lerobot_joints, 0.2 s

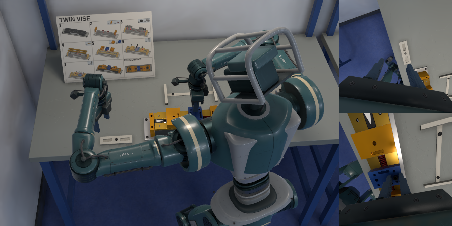R joints 92 12 -94 106 -89 85 24, 354 28 92, -1 1 -100, 94 -34 -1, 19. L joints 106 85 -93 113 -84 100 -111, 363 414 176, 0 0 -100, 66 -75 1, 61. Torso joints 399. Base. Camera -687 597 1409, 60 -26 -75, -41 -91 -1
{"right_j1.pos": 91.6, "right_j2.pos": 12.0, "right_j3.pos": -94.1, "right_j4.pos": 106.2, "right_j5.pos": -89.1, "right_j6.pos": 85.4, "right_j7.pos": 23.9, "right_grip.pos": 17, "left_j1.pos": 105.9, "left_j2.pos": 85.4, "left_j3.pos": -93.5, "left_j4.pos": 113.1, "left_j5.pos": -83.8, "left_j6.pos": 100.5, "left_j7.pos": -110.7, "left_grip.pos": 55, "t1.pos": 399.2, "forward.pos": 0.0, "left.pos": 0.0, "turn_left.pos": 0.0}

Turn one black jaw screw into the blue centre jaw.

{"right_j1.pos": 91.2, "right_j2.pos": 12.2, "right_j3.pos": -93.8, "right_j4.pos": 106.3, "right_j5.pos": -89.4, "right_j6.pos": 85.6, "right_j7.pos": -6.1, "right_grip.pos": 17, "left_j1.pos": 105.9, "left_j2.pos": 85.4, "left_j3.pos": -93.5, "left_j4.pos": 113.1, "left_j5.pos": -83.8, "left_j6.pos": 100.5, "left_j7.pos": -110.7, "left_grip.pos": 55, "t1.pos": 399.2, "forward.pos": 0.1, "left.pos": 0.0, "turn_left.pos": 0.0}
